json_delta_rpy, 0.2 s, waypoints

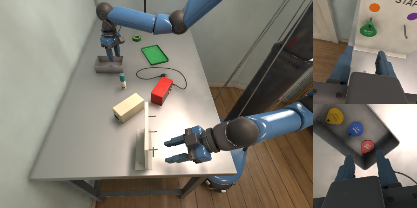R 528 -537 88, 0 0 -100, -90 -43 0, 40. L 582 57 114, 68 -41 -61, -50 -87 2, 43. Base. Camera 738 192 615, -35 -51 -79, -85 53 4

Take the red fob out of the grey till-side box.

{"right": {"position": {"x": -2.6, "y": -5.8, "z": -12.4}, "rotation": {"roll": -0.2, "pitch": -0.2, "yaw": 0.0}}, "left": {"position": {"x": -15.9, "y": 9.8, "z": -0.3}}, "base": {"forward": 0.0, "left": -0.2, "turn_left": 0.0}}
